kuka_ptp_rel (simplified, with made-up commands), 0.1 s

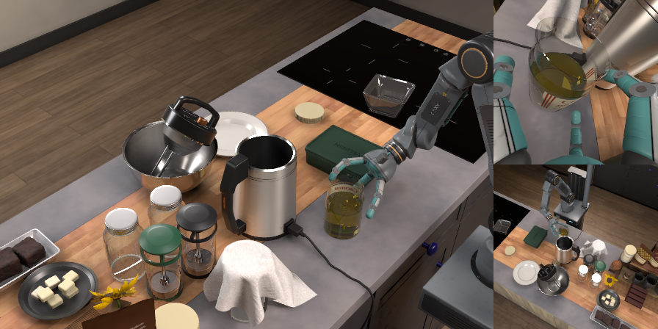R joints 12 25 137 69 71 -89, 459 140 92, 30 83 -48, 94 -34 0, 122, tips 0 -98 138, 47 27 147, -47 28 147. Torso joints 593. Camera -213 1278 1235, 52 -58 -63, -74 -67 1

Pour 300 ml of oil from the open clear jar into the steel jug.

PTP_REL {A1 -1.11, A2 1.04, A3 -0.15, A4 1.69, A5 -0.32, A6 -0.93}
GRIP(120.9)
